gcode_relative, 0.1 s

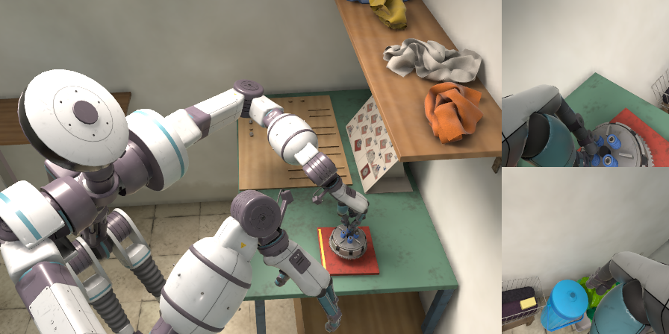R 686 99 458, 0 1 -100, 100 0 0, 119, tips 21 -14 152, 30 130 154, 6 130 155. L 530 582 129, 0 0 -100, -86 -51 0, 0, tips 14 -48 154, 32 -63 155, 9 -55 87. Base. Camera 959 -335 1351, -50 52 -69, 75 66 -4

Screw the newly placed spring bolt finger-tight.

T2 M100 (thumb) -5.0 5.8 1.4
T2 M100 (index) 3.3 -6.1 1.8
